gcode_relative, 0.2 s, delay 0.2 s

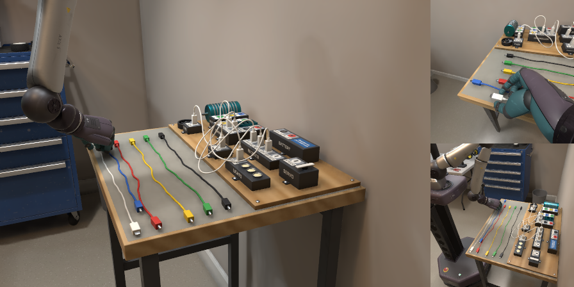R 362 186 834, 0 62 -79, 100 0 0, 8, tips 16 30 124, 15 63 125, 6 43 74, -10 40 66, -21 39 59. Base. Camera 265 -842 1190, 36 87 -34, 92 -39 -2

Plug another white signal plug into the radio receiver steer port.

G91 G1 X0.0 Y0.0 Z0.0 A0.0 B0.0 C0.0 S0.0
M100 (thumb) -0.1 3.0 0.0
M100 (index) 0.1 -2.0 0.0
